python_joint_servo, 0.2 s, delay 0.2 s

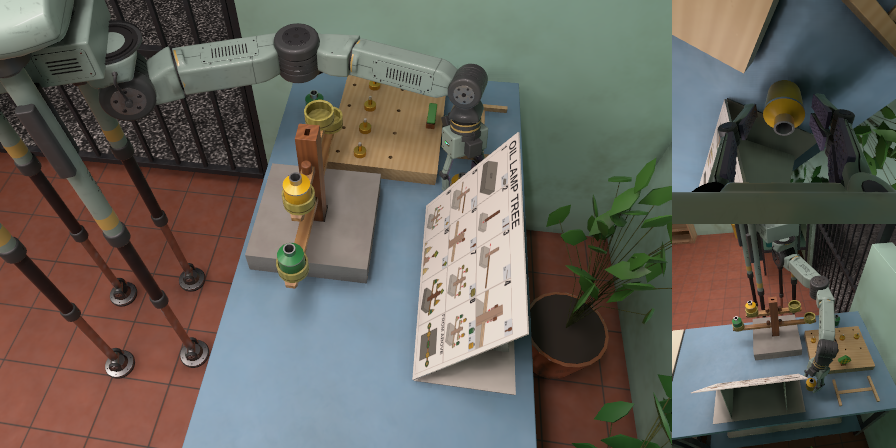R joints -8 90 93 42 79 80 -133, 916 -201 48, 4 -21 -98, 98 18 0, 69. Torso joints 617. Base. Camera 518 -952 1033, 8 57 -82, 98 -18 -4
arm.servo_j([-0.147, 1.579, 1.621, 0.729, 1.372, 1.400, -2.322])
arm.gripper.move(0.069)
torso.move(0.617)
base.move(0.000, 0.000, 0.000)

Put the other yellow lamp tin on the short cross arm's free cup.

arm.servo_j([-0.146, 1.579, 1.622, 0.726, 1.373, 1.399, -2.321])
arm.gripper.move(0.045)
